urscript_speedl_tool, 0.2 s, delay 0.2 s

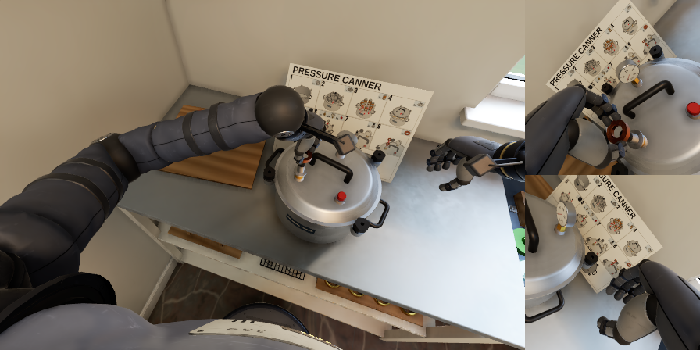R 380 452 293, 0 100 0, -7 0 100, 34, tips 16 22 124, 21 71 125, 4 72 125, -13 72 121, -28 74 109. L 96 450 355, 0 100 0, -56 0 -83, 28, tips 15 -24 124, 24 -67 125, 6 -67 125, -10 -42 56, -22 -42 51. Base. Head 12 57. Camera 729, 0 84 55, 100 0 0

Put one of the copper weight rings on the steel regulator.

speedl(in_tool([0.000, 0.000, 0.000, 0.00, 0.00, 0.00]), a=5) # right
rq_move(164) # right
set_thumb([0.000, 0.000, 0.000]) # right
set_index([0.000, 0.000, 0.000]) # right
set_middle([0.000, 0.000, 0.000]) # right
set_ring([0.000, 0.000, 0.000]) # right
set_little([0.000, 0.000, 0.000]) # right
speedl(in_tool([0.000, 0.004, 0.068, -0.01, 0.03, 0.00]), a=5) # left
rq_move(219) # left
set_thumb([0.000, 0.000, 0.000]) # left
set_index([0.000, 0.000, 0.000]) # left
set_middle([0.000, 0.000, 0.000]) # left
set_ring([0.000, 0.000, 0.000]) # left
set_little([0.000, 0.000, 0.000]) # left
set_base([0.000, 0.000, 0.00])
set_head([0.00, 0.00])
